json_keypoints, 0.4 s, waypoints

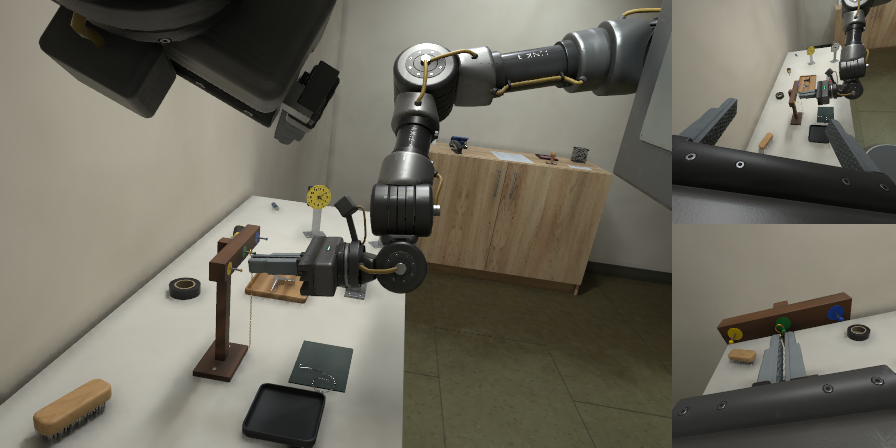R 625 10 986, 99 8 -15, 8 -100 1, 5. L 534 372 1272, 35 -87 -34, -88 -20 -42, 110. Camera 397 624 1285, 18 -93 -33, -97 -22 10
{"right": {"points": [506.6, 0.1, 1004.4, 623.9, 22.0, 986.2, 625.9, -2.9, 986.4]}, "left": {"points": [491.4, 476.8, 1312.5, 476.4, 359.4, 1244.6, 591.3, 384.8, 1299.8]}}

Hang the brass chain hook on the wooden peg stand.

{"right": {"points": [506.9, -3.5, 1000.7, 624.1, 18.9, 982.4, 626.2, -7.2, 982.5]}}
